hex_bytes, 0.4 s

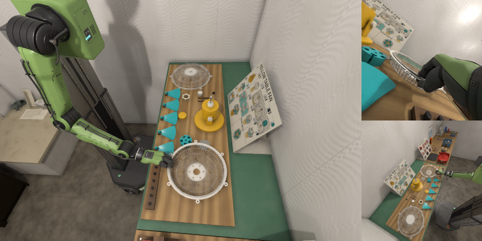R -110 837 377, 59 80 -16, 77 -61 -20, 0, tips 15 43 123, 24 53 124, 6 53 125, -10 41 59. Base. Camera 887, -5 79 61, 100 7 0

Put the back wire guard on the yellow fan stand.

7E88FA6CB7F48267EFFF980080080080080080080080080080080A7E0800800800
